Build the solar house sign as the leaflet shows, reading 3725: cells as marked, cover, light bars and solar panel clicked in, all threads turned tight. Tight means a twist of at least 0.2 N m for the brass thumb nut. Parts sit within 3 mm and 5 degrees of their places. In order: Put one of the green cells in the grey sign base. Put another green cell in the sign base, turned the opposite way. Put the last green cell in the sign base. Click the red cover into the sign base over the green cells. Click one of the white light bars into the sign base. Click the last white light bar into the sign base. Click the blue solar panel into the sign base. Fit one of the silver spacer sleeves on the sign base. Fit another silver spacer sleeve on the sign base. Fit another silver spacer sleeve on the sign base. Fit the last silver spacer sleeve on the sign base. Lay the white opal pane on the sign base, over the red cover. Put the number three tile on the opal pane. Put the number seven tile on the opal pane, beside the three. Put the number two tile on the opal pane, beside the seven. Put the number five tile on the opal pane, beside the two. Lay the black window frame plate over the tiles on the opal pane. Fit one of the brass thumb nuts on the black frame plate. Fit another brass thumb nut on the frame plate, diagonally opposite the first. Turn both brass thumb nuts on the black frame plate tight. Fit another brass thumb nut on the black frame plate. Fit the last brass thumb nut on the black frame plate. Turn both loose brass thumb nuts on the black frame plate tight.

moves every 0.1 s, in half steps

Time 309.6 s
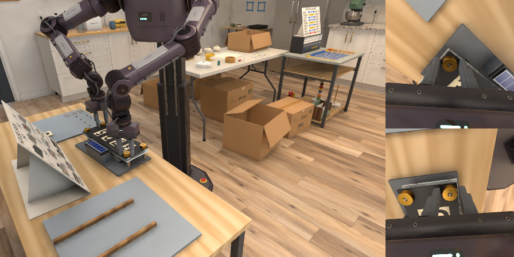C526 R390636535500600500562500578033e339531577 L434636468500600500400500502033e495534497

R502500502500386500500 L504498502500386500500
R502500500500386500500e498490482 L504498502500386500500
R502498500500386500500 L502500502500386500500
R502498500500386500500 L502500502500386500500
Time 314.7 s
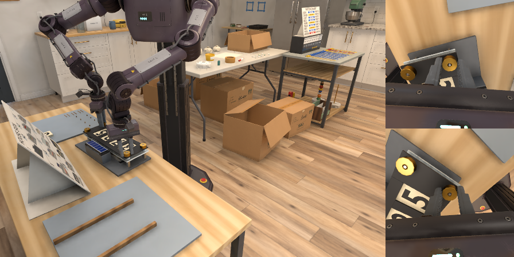C526 R390636535500600500513500599027e338530576 L434636468500600500407500464027e496538499

R500500502500612500500e502506504 L502498502500616500500
R502500502500612500500 L502496500500616500500
R504500500500610500500 L502496500500616502500e485472487
R502500500500612500500 L502496502500618502500
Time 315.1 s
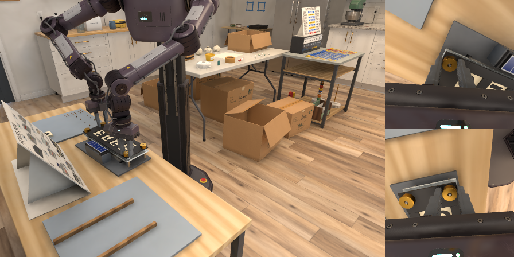C526 R390636535500600500583500556026e339531577 L434636468500600500413500549026e494533496

R502498500498612500500 L502496502500616500500
R502498502498612500500 L502498504500616500500
R502498502500612500500e504508504 L500498504500616502500
R502500500500586500500 L502498504500590502500
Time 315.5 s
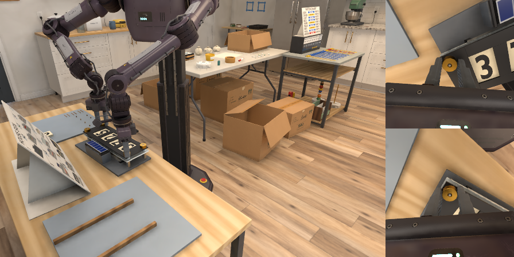C526 R390636535500600500598500480027e339533580 L434636468500600500478500598026e492527494

R502500500500544500500 L502496504500546500500
hold
R502500502
hold
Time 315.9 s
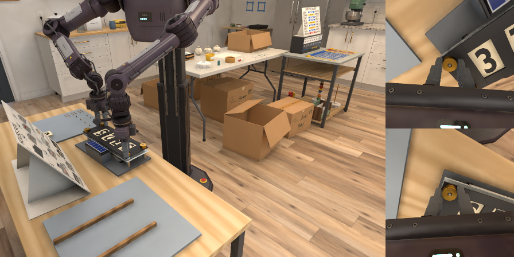C526 R390636534500600500595500469026e339533580 L434636468500600500489500599025e491526494

R502500502500516500500 L502496504500516500500
R502500502500544500500 L500496504500542502500
R502500502500548500500 L500498504500546502500
R502498502500526500500 L502498504500528500500
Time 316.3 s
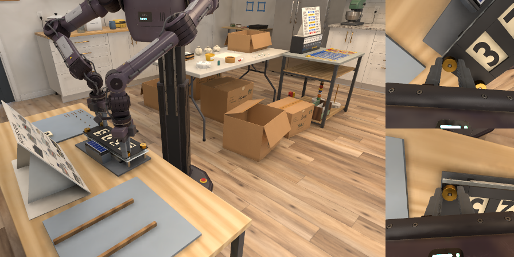C526 R390636535500600500585500447026e340534581 L434636468500600500513500599026e490524494

hold
hold
R500498500500504500510 L504498504502500500510
R500498500500504500508 L504498504500500500508
hold
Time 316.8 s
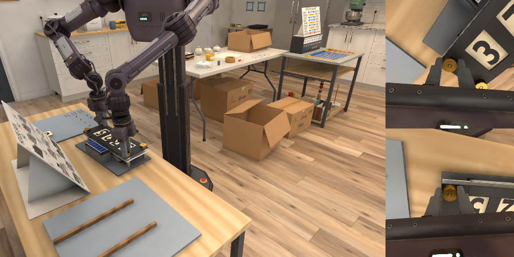C526 R390636535500600500584500446025e340534581 L434636468500600500515500599026e490524494

hold
hold
L504498500500500500500
R504500502
